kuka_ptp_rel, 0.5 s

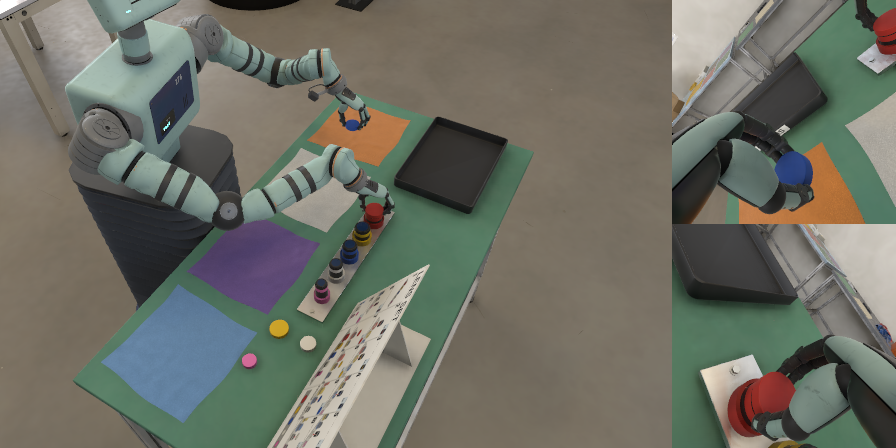R joints 64 9 -42 63 45 -81 62, 618 36 57, 2 1 -100, 97 23 2, 40, tips 14 11 104, 18 64 105, 4 64 105. L joints 28 41 -7 122 72 -119 74, 483 274 127, 0 0 -100, -100 -4 0, 33, tips 14 -16 104, 18 -60 105, 4 -62 105. Torso joints 255. Base. Camera 811 -901 1103, -20 62 -76, 95 31 0

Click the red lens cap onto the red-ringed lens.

R: PTP_REL {A1 -0.17, A2 -0.25, A3 -0.35, A4 -1.12, A5 -0.56, A6 1.38, A7 -0.52}
R: GRIP(25.2)
R: SET_thumb({thumb_x 0.0, thumb_y 2.1, thumb_z -1.0})
R: SET_index({index_x 0.0, index_y -1.5, index_z -0.5})
L: PTP_REL {A1 0.15, A2 -0.05, A3 -0.04, A4 -0.32, A5 -0.06, A6 0.13, A7 -0.18}
L: GRIP(17.2)
